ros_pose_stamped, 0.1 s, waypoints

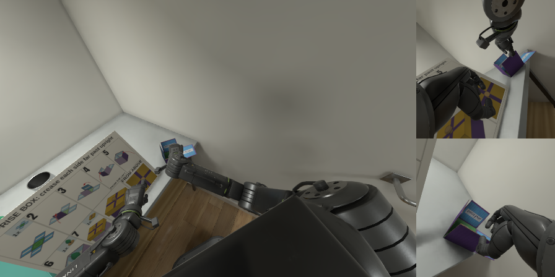R 555 -57 87, 33 -4 -94, 92 -19 33, 10, tips 14 23 91, 14 56 92, 5 36 62, -8 34 54, -18 33 50. L 424 100 98, 45 -12 -88, -85 23 -47, 12, tips 14 -22 91, 14 -57 92, 5 -36 62, -8 -34 55, -18 -33 50. Base. Head -26 49. Camera 123 -33 666, 59 -29 -75, -44 -90 0
right_pose: {position: {x: 0.5548, y: -0.0571, z: 0.0870}, orientation: {x: 0.763, y: 0.624, z: 0.116, w: 0.123}}
right_gripper: {position: 0.0103}
right_thumb: {thumb_x: 0.0144, thumb_y: 0.0231, thumb_z: 0.0906}
right_index: {index_x: 0.0143, index_y: 0.0556, index_z: 0.0919}
right_middle: {middle_x: 0.0054, middle_y: 0.0364, middle_z: 0.0618}
right_ring: {ring_x: -0.0082, ring_y: 0.0341, ring_z: 0.0538}
right_little: {little_x: -0.0178, little_y: 0.0331, little_z: 0.0496}
left_pose: {position: {x: 0.4241, y: 0.1000, z: 0.0983}, orientation: {x: -0.591, y: 0.770, z: -0.191, w: 0.147}}
left_gripper: {position: 0.0121}
left_thumb: {thumb_x: 0.0138, thumb_y: -0.0219, thumb_z: 0.0905}
left_index: {index_x: 0.0142, index_y: -0.0571, index_z: 0.0918}
left_middle: {middle_x: 0.0048, middle_y: -0.0361, middle_z: 0.0618}
left_ring: {ring_x: -0.0084, ring_y: -0.0342, ring_z: 0.0553}
left_little: {little_x: -0.0181, little_y: -0.0330, little_z: 0.0498}
base: {forward: 0.0000, left: 0.0000, turn_left: 0.000}
head: {pan: -0.451, tilt: 0.849}

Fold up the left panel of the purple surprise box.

right_pose: {position: {x: 0.5433, y: -0.0686, z: 0.0966}, orientation: {x: 0.703, y: 0.684, z: 0.150, w: 0.125}}
right_gripper: {position: 0.0107}
right_thumb: {thumb_x: 0.0145, thumb_y: 0.0223, thumb_z: 0.0906}
right_index: {index_x: 0.0149, index_y: 0.0559, index_z: 0.0914}
right_middle: {middle_x: 0.0047, middle_y: 0.0368, middle_z: 0.0615}
right_ring: {ring_x: -0.0082, ring_y: 0.0341, ring_z: 0.0558}
right_little: {little_x: -0.0176, little_y: 0.0329, little_z: 0.0492}
left_pose: {position: {x: 0.4260, y: 0.0984, z: 0.0985}, orientation: {x: -0.591, y: 0.770, z: -0.191, w: 0.147}}
left_gripper: {position: 0.0125}
left_index: {index_x: 0.0141, index_y: -0.0570, index_z: 0.0917}
left_middle: {middle_x: 0.0048, middle_y: -0.0362, middle_z: 0.0620}
left_ring: {ring_x: -0.0084, ring_y: -0.0343, ring_z: 0.0554}
left_little: {little_x: -0.0180, little_y: -0.0331, little_z: 0.0494}
base: {forward: -0.0001, left: 0.0001, turn_left: 0.000}
head: {pan: -0.433, tilt: 0.843}
